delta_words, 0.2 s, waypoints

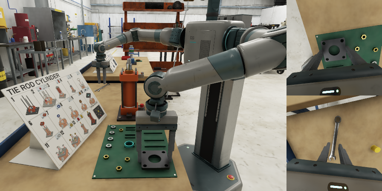R -318 385 1418, 0 100 0, 96 0 -30, 34. L 44 411 538, 0 100 0, -100 0 -3, 92. Base. Camera 430, 0 33 94, 100 -1 0

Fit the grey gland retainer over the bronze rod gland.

R right 0 L left 1 up 17 away 6 cw 2 close 10 B500500500
